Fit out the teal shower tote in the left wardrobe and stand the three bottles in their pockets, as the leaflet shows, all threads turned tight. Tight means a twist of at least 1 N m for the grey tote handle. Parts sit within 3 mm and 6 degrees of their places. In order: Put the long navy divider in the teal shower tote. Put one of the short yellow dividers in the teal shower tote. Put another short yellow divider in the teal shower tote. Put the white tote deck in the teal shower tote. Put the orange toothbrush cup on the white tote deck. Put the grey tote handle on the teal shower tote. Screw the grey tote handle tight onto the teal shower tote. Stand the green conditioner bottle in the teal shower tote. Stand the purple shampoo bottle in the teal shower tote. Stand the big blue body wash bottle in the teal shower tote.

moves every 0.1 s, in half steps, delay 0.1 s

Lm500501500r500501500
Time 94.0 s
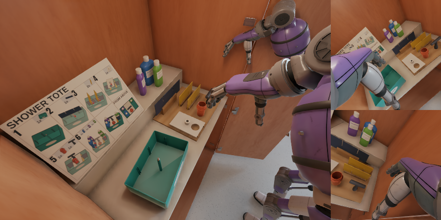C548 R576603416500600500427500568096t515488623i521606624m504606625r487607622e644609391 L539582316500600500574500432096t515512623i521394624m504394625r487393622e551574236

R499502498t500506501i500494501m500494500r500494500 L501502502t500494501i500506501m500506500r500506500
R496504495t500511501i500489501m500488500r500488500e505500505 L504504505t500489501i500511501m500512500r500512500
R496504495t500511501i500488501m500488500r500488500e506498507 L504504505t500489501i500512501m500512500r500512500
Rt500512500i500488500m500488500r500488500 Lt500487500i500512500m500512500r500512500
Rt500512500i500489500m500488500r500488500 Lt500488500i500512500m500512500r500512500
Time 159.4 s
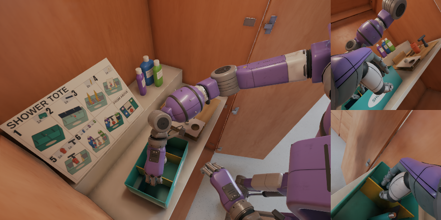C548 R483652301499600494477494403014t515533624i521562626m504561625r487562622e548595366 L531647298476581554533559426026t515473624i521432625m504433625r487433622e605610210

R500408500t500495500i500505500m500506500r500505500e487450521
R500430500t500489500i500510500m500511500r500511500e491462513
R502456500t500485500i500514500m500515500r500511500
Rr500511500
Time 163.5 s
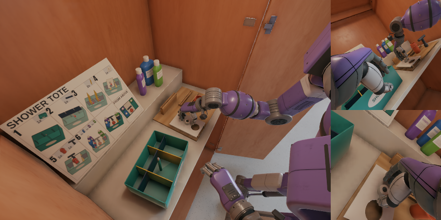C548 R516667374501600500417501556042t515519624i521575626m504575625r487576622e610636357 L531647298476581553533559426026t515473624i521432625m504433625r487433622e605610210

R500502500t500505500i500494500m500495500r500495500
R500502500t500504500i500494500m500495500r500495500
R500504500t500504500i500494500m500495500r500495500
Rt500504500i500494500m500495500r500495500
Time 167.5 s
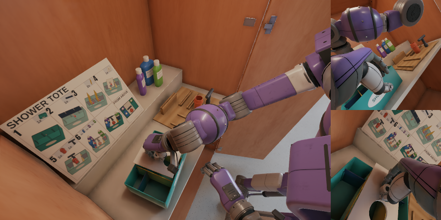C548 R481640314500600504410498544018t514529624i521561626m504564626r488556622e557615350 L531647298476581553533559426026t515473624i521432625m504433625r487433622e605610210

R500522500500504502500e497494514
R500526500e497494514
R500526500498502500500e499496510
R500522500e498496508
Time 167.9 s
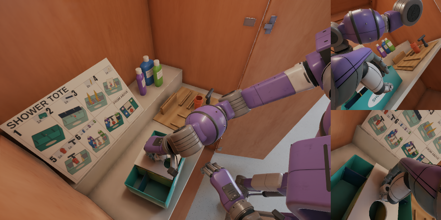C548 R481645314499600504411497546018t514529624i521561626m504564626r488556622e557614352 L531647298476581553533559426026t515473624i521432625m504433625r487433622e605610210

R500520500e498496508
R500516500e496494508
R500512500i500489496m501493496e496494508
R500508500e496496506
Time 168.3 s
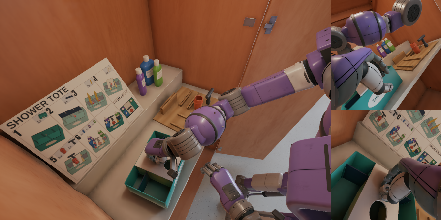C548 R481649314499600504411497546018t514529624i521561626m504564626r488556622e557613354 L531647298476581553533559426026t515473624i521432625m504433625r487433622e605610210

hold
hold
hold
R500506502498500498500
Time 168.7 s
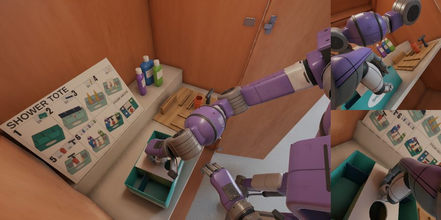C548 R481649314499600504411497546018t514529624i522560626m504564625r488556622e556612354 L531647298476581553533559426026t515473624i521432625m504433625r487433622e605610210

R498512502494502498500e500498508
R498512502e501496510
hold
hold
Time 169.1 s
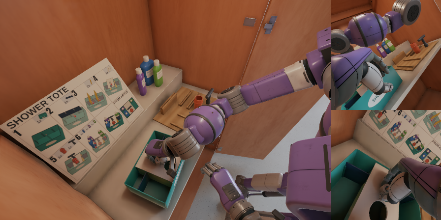C548 R481651314500600501412499547018t514529624i522560626m504564625r488556622e556612355 L531647298476581553533559426026t515473624i521432625m504433625r487433622e605610210

hold
Rt501509498i499495499m500497499
Rt500499500i500499500m500499500
Ri500501500m500501500r500501500
Rt500499500i500501500m500502500r500502500
Rt500499500i500502500m500503500r500503500
Rt500498500i500503500m500503500r500504500
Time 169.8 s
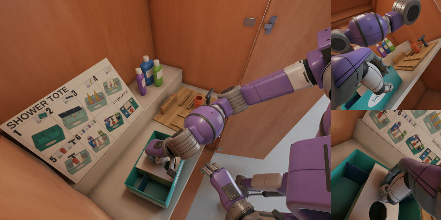C548 R480651314500600501412499547022t514527625i522562626m504565625r488557622e556612355 L531647298476581553533559426026t515473624i521432625m504433625r487433622e605610210

Rt501493499i500510499m500507500r500510500
Rt501494500m500505500r500510500
Rt501497500r500511500
hold
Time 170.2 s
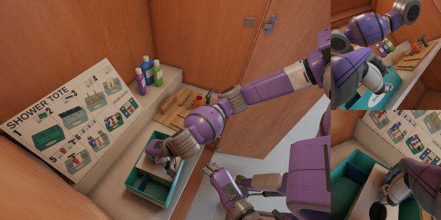C548 R480651315500600501412499547036t515521624i522571625m504572625r487567622e556612356 L531647298476581553533559426026t515473624i521432625m504433625r487433622e605610210

R500488500
R500466500e485476515
R500448500t500495500i499505500m500505500r500506500e475460524
R500446502t500489500i499511500m500511500r500511500e473454524
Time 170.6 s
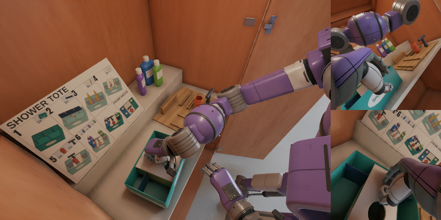C548 R480647314499600501412499547036t515521624i522572625m504572625r487573622e554608358 L531647298476581554533559426026t515473624i521432625m504433625r487433622e605610210

R500462500t500488500i500512500m500513500r500512500e481466517
R500482500t500491500
Rr500504500
hold
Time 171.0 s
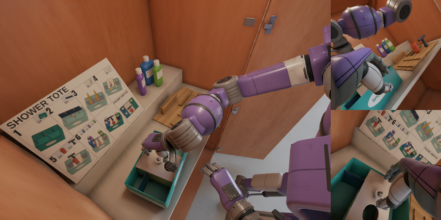C548 R481641315500600501412499547059t515510625i521584625m504584625r487584622e551604360 L531647298476581553533559426026t515473624i521432625m504433625r487433622e605610210

hold
hold
R502498500496498498500
R504496504494498496500e510512503
R504494508490496497500e516522505
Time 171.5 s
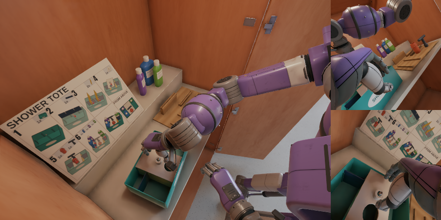C548 R481640315501600499411501546062t515508625i521585625m504585625r487586622e552604360 L531647298476581553533559426026t515473624i521432625m504433625r487433622e605610210

R507494516486494497500e524530507
R510492525482494495500e533536510
R510490539482494495500e541540510
R513492553480494497500e549546511
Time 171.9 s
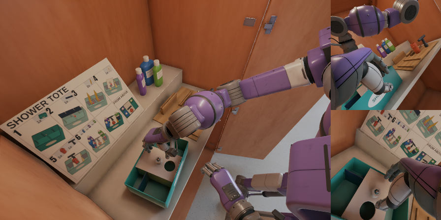C548 R483638318504599489410508543062t515508625i521585625m504585625r487586622e556609362 L531647298476581554533559426026t515473624i521432625m504433625r487433622e605610210

R516494571482496501500e557548513
R524498593482498503500e567552514
R533504612486500505500e575550511
R544510628492504506500e581548509
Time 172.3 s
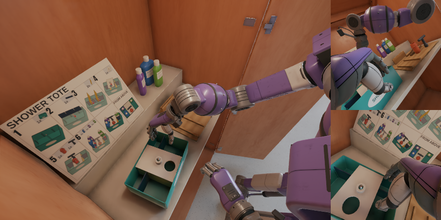C548 R488637337503597475409513539062t515508625i521585625m504586625r487586622e572622365 L531647298476581554533559426026t515473624i521432625m504433625r487433622e605610210

R555514639498506506500e583544509
R569520648504508506500e587540507
R581522651510508503500e589534507
R591520647514508503500e586526505
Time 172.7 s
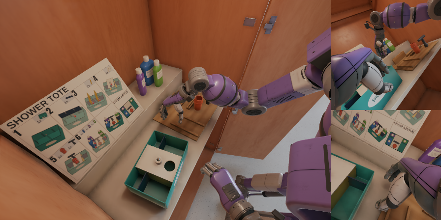C548 R499640362498597475410509542062t515508625i521585625m504586625r487586622e585628366 L531647298476581554533559426026t515473624i521432625m504433625r487433622e605610210

R599516636518508501500e582520503
R602514626522510499500e576514501
R597510608522508495500e568510502
R586504589520506495500e556504503
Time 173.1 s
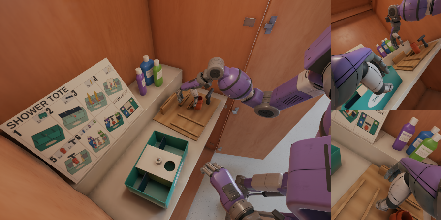C548 R521644392497599490413502549062t515508625i521585625m504586625r487586622e606633366 L531647298476581554533559426026t515473624i521432625m504433625r487433622e605610210

R573500572518504495500e546502501
R557498553514504495500e534500500
R536500532508502496500e522500501
R517500515504502498500e510500501
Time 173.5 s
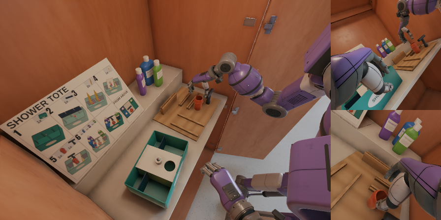C548 R533643404499600499414500551062t515508625i521585625m504586625r487586622e612633366 L531647298476581554533559426026t515473624i521432625m504433625r487433622e605610210

hold
R500500500
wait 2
R500516500
R500540502
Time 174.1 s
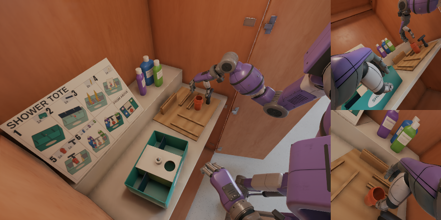C548 R535644405500600500414500551062t515508625i521585625m504586625r487586622e614633367 L531647298476581553533559426026t515473624i521432625m504433625r487433622e605610210

R500556500
R502556500t500501500i500499500
R500540500t500505500i500494500m500495500r500495500
R500522500
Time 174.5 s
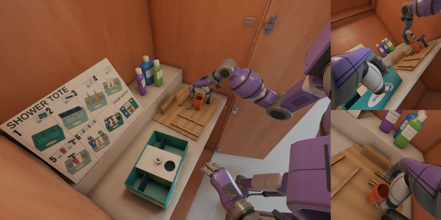C548 R535654405500600499414500551061t515509624i521584625m504585625r487586622e617635363 L531647298476581553533559426026t515473624i521432625m504433625r487433622e605610210

R500506500t500505500i500495500m500495500r500495500
R500504500t500504500i500495500m500495500r500495500
Rt500504500i500495500m500495500r500495500
R500502500t500504500i500495500m500495500r500495500
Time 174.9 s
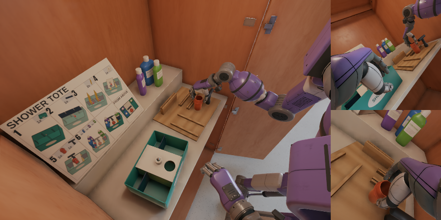C548 R535656405500600500414500551049t515514625i521577625m504579625r487579622e618635362 L531647298476581553533559426026t515473624i521432625m504433625r487433622e605610210

R500502500t500504500i500495500m500495500r500495500
R500504500t500504500i500496500m500495500r500495500
Rt500504500i500496500m500495500r500495500
Rt500500499i500501500m500495500r500495500
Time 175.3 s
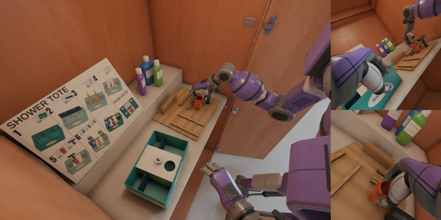C548 R535656405500600500414500551040t515518625i521572625m504573625r487574622e618635362 L531647298476581553533559426026t515473624i521432625m504433625r487433622e605610210

R502494500t500504499i500499500m499500500r500495500
R502482500t501511498i499495499m500499499r500497500
R500462500t501517497i499492498m500498498
R498446500t500512499i500494499
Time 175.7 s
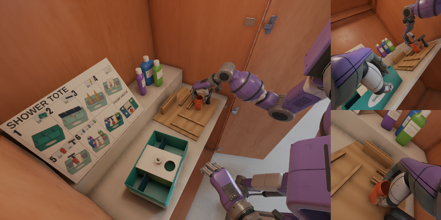C548 R535654405500600500414500551037t515520624i521572625m504573625r487568622e617634363 L531647298476581553533559426026t515473624i521432625m504433625r487433622e605610210

R498440500i500493499m500495499r500499500
R500444500t500510498i500492499
R500460500t500511498
R500482500
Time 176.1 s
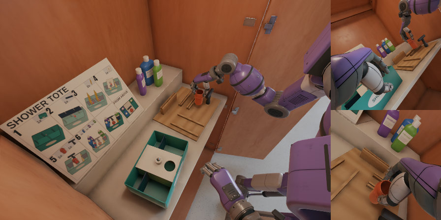C548 R535643405500600500414500551036t515521624i521571625m504572625r488567622e614633368 L531647298476581553533559426026t515473624i521432625m504433625r487433622e605610210

Rt501512498
hold
Rt501513497
R493494486500492500500i499492498m501495499
R484486465500482500500t501514497
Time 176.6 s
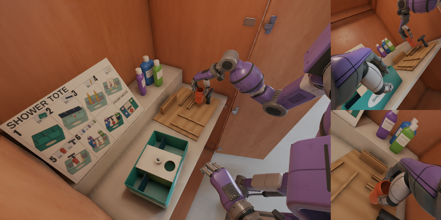C548 R534641404500600500413500550036t515521624i521571625m504572625r488567622e613633368 L531647298476581553533559426026t515473624i521432625m504433625r487433622e605610210

R474478441500472500500
R469474426500466500500i500491498
R465470418498462500500m500494498e464500498
R465472418498462500500t501515497i500490498
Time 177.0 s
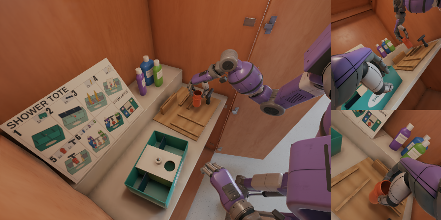C548 R528636390500600500404500529036t515521624i521571625m504572625r488567622e608632369 L531647298476581553533559426026t515473624i521432625m504433625r487433622e605610210

R463476418498462500500t501516497
R463478416498462500500
R465484418498462500500
R465490418498462500500
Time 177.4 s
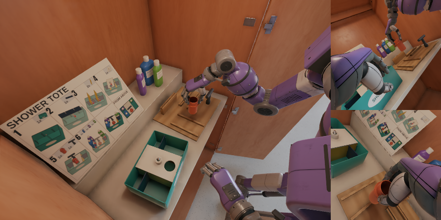C548 R521632373500600499400500503036t515521624i522571625m504572625r488567622e600632368 L531647298476581553533559426026t515473624i521432625m504433625r487433622e605610210

R465494416498462500500
R463496416498462500500e464490502
R465498418498462500500e464486508
R465500420498462500500e462484506
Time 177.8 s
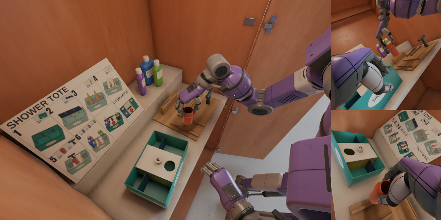C548 R513631356501600499403501476036t515521624i522571625m504572625r488567622e592630368 L531647298476581553533559426026t515473624i521432625m504433625r487433622e605610210

R465500418496460500500e459482511
R465498418498462500500e457478511
R465500418498462500500e453472515
R463498416498462502500e449466517
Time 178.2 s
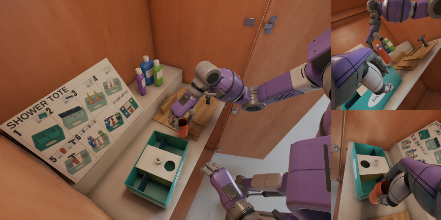C548 R506631339502600498414501450036t515521624i522571625m504572625r488567622e582625370 L531647298476581553533559426026t515473624i521432625m504433625r487433622e605610210

R465500420496462502500e447462517
R465498416496462500500e441456514
R465500418496462500500e438454504
R463500418498462500500e439462484
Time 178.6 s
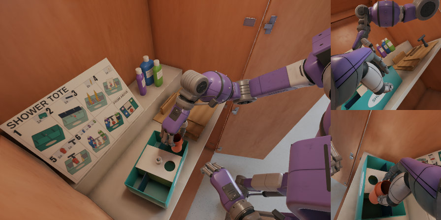C548 R499631322503600498430500428036t515521624i522571625m504572625r488567622e570616373 L531647298476581553533559426026t515473624i521432625m504433625r487433622e605610210

R468504428498468502500
R477508445498476502500
R486510467498486500500
R493504486498494500500
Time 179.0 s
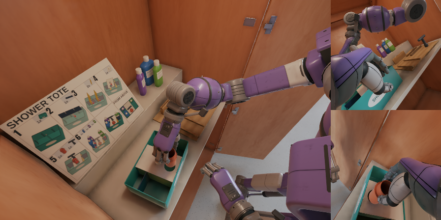C548 R494632311503600498444500417036t515521624i522571625m504572625r488567622e563613368 L531647298476581553533559426026t515473624i521432625m504433625r487433622e605610210

hold
hold
R500508500502500500500
R498518500
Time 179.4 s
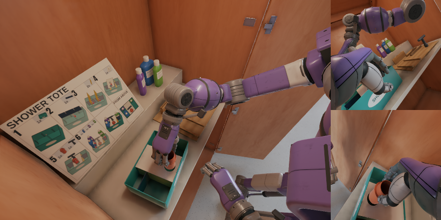C548 R493633310503600498445500416036t515521624i522571625m504572625r488567622e562613367 L531647298476581553533559426026t515473624i521432625m504433625r487433622e605610210

R498526500502500500500
R500528500
R502540502
R500552502
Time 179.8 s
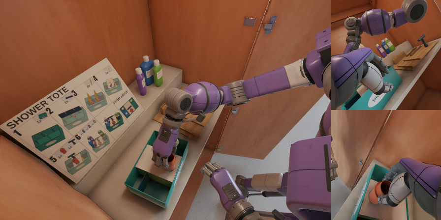C548 R493640310503600499445500416036t515521624i522571625m504572625r488567622e564615366 L531647298476581553533559426026t515473624i521432625m504433625r487433622e605610210

R500554500
R500546500
R500538500
R500526500
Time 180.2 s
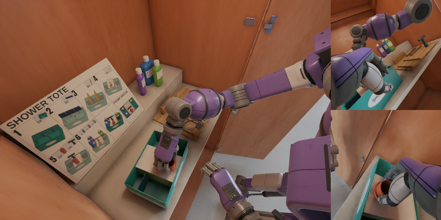C548 R493648311503600499445500416036t515521624i522571625m504572625r488567622e566617365 L531647298476581553533559426026t515473624i521432625m504433625r487433622e605610210

R500514500
R500504500
hold
hold
Rt500508499i499495499m500497499
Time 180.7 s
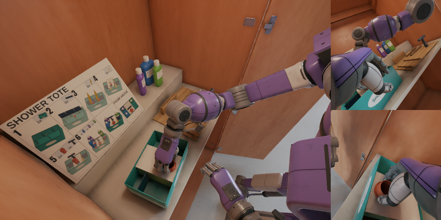C548 R493651310503600498445500416036t515521624i522571625m504572625r488567622e567618365 L531647298476581553533559426026t515473624i521432625m504433625r487433622e605610210

Rt500501500i500500501m500499500
Rt500499500i500501500m500501500r500501500
Rt500499500i500502500m500502500r500502500
Rt500498500i500502500m500503500r500503500
Rt500498500i500503500m500503500r500504500
Rt500492500i500509500m500509500r500512500
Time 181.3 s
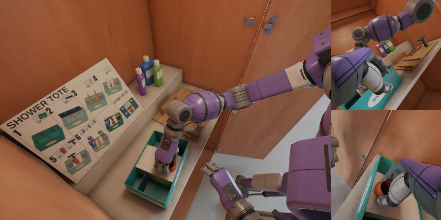C548 R493651310503600499445500416040t515519625i521573626m504574625r487568622e567618365 L531647298476581553533559426026t515473624i521432625m504433625r487433622e605610210

Rr500513500
Rt500495500m500505500
hold
hold
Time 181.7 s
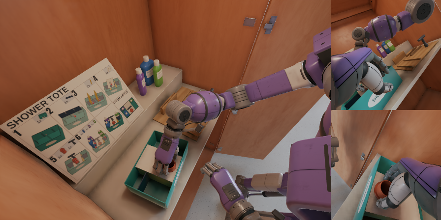C548 R493651311503600499445500416056t515512625i521581626m504582625r487581622e567618365 L531647298476581553533559426026t515473624i521432625m504433625r487433622e605610210

hold
R500488500
R500464500
R500446500t500507500i500495500m500495500r500495500
R500444500
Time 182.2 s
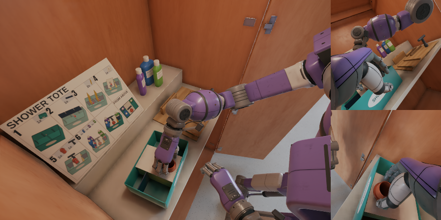C548 R493646311503600499445500416056t515512625i521582626m504582625r487582622e565616366 L531647298476581553533559426026t515473624i521432625m504433625r487433622e605610210

R500458500i500495500m500495500r500495500
R500478500t500501500i500499500m501500500r500496500
Rt500505499i499497499m500499500
Rt500501500i500497500m500498500
